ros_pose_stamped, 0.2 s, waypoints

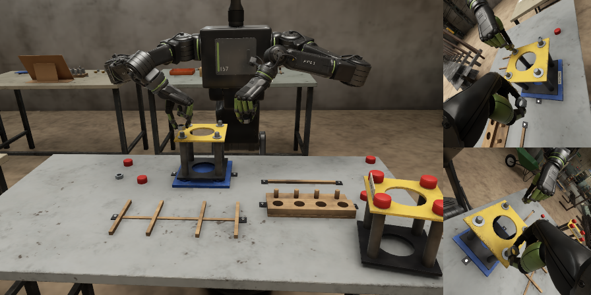R 493 -158 1006, 0 0 -100, -29 96 0, 10, tips 15 28 124, 16 62 125, 7 45 62, -10 43 56, -22 41 51. L 406 44 998, 1 0 -100, -58 82 0, 9, tips 15 -30 124, 16 -63 125, 7 -45 63, -10 -42 56, -22 -41 51. Base. Camera 1504 53 1359, -92 -8 -39, -7 100 -3
right_pose: {position: {x: 0.4930, y: -0.1576, z: 1.0063}, orientation: {x: -0.149, y: 0.989, z: 0.001, w: 0.002}}
right_gripper: {position: 0.0099}
right_thumb: {thumb_x: 0.0153, thumb_y: 0.0283, thumb_z: 0.1241}
right_index: {index_x: 0.0157, index_y: 0.0617, index_z: 0.1255}
right_middle: {middle_x: 0.0069, middle_y: 0.0447, middle_z: 0.0624}
right_ring: {ring_x: -0.0099, ring_y: 0.0432, ring_z: 0.0557}
right_little: {little_x: -0.0217, little_y: 0.0412, little_z: 0.0508}
left_pose: {position: {x: 0.4058, y: 0.0441, z: 0.9984}, orientation: {x: -0.303, y: 0.953, z: -0.002, w: 0.002}}
left_gripper: {position: 0.0092}
left_thumb: {thumb_x: 0.0153, thumb_y: -0.0297, thumb_z: 0.1243}
left_index: {index_x: 0.0158, index_y: -0.0629, index_z: 0.1251}
left_middle: {middle_x: 0.0066, middle_y: -0.0448, middle_z: 0.0629}
left_ring: {ring_x: -0.0104, ring_y: -0.0421, ring_z: 0.0562}
left_little: {little_x: -0.0219, little_y: -0.0414, little_z: 0.0508}
base: {forward: 0.0000, left: 0.0000, turn_left: 0.000}

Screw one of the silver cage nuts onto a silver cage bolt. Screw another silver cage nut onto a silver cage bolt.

right_pose: {position: {x: 0.4931, y: -0.1581, z: 1.0061}, orientation: {x: -0.148, y: 0.989, z: 0.002, w: 0.002}}
right_gripper: {position: 0.0000}
right_thumb: {thumb_x: 0.0171, thumb_y: 0.0454, thumb_z: 0.1191}
right_index: {index_x: 0.0177, index_y: 0.0462, index_z: 0.1194}
right_middle: {middle_x: 0.0069, middle_y: 0.0447, middle_z: 0.0623}
right_ring: {ring_x: -0.0101, ring_y: 0.0434, ring_z: 0.0555}
right_little: {little_x: -0.0211, little_y: 0.0403, little_z: 0.0514}
left_pose: {position: {x: 0.3922, y: -0.0071, z: 1.0094}, orientation: {x: -0.310, y: 0.951, z: -0.001, w: 0.001}}
left_gripper: {position: 0.0000}
left_thumb: {thumb_x: 0.0163, thumb_y: -0.0470, thumb_z: 0.1189}
left_index: {index_x: 0.0183, index_y: -0.0465, index_z: 0.1192}
left_ring: {ring_x: -0.0106, ring_y: -0.0423, ring_z: 0.0561}
left_little: {little_x: -0.0212, little_y: -0.0405, little_z: 0.0514}
